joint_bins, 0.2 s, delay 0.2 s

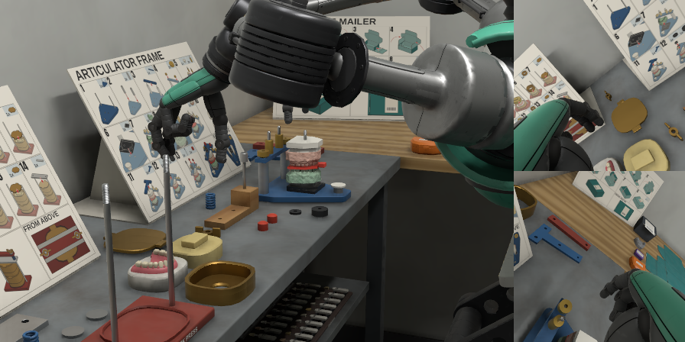R joints 133 46 -120 102 86 -109 136, 509 -296 156, -1 -1 -100, 0 -100 1, 56, tips 15 -2 125, 15 94 125, 6 44 75, -10 41 66, -22 39 59. L joints 125 48 -102 117 72 -74 72, 524 115 174, 0 0 -100, -100 1 0, 73, tips 15 -3 125, 24 -91 126, 6 -91 125, -10 -40 66, -22 -39 60. Torso joints 194. Base. Camera -30 1198 479, 37 -89 -27, -92 -38 -1

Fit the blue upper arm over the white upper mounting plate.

125 132 119 109 117 148 109 79 129 135 119 129 122 123 128 128 128 128 128 128 128 128 128 128 128 128 128 128 128 128 195 128 128 128 128 128 128 128 128 128 128 128 128 128 128 128 128 128 128 128
